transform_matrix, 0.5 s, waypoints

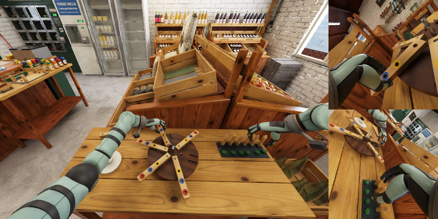R 449 -378 1012, 0 0 -100, 64 77 0, 42, tips 13 12 105, 17 67 106, 4 67 105. L 613 23 892, 10 -44 -89, -33 83 -45, 18, tips 13 -23 104, 18 -54 105, 4 -54 105. Base. Head 1 32. Camera 134 -1 1412, 79 1 -61, 1 -100 0
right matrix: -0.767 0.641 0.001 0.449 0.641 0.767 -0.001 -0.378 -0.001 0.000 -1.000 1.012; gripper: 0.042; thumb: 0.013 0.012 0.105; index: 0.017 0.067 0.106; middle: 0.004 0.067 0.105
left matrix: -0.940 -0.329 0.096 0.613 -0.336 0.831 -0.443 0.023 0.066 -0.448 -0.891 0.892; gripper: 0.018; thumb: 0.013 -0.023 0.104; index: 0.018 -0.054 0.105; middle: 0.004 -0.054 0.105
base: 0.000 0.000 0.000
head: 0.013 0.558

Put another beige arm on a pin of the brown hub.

right thumb: 0.012 0.012 0.105; middle: 0.004 0.066 0.105
left matrix: -0.945 -0.314 0.087 0.613 -0.322 0.860 -0.395 0.023 0.049 -0.402 -0.914 0.910; gripper: 0.003; thumb: 0.015 -0.045 0.096; index: 0.017 -0.038 0.100; middle: 0.004 -0.046 0.102
base: 0.000 0.001 0.000
